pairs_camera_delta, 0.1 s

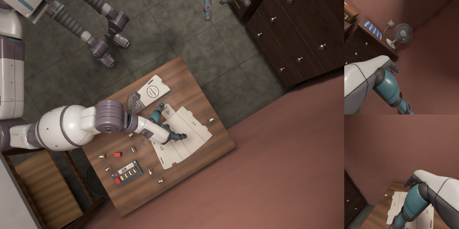R 1 27 835, 48 -28 83, 59 80 -8, 85, tips 21 -14 152, 22 129 153, 8 54 93. L 178 -341 714, 38 92 5, -91 39 -14, 85, tips 21 14 152, 22 -129 153, 8 -54 93. Base. Camera 1002, 0 -8 -100

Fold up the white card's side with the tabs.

R: position x=+1 y=+1 z=+2 grip=-1 thumb thumb_x=+0 thumb_y=+0 thumb_z=+0 index index_x=+0 index_y=-2 index_z=+1 middle middle_x=+0 middle_y=-1 middle_z=+0 | L: position x=+0 y=+3 z=+0 rotation rx=+0.8 ry=+0.5 rz=+0.5 grip=-1 thumb thumb_x=+0 thumb_y=+0 thumb_z=+0 index index_x=+0 index_y=+2 index_z=+0 middle middle_x=+0 middle_y=+0 middle_z=+0 | base forward=+0 left=+0 turn_left=+0.0
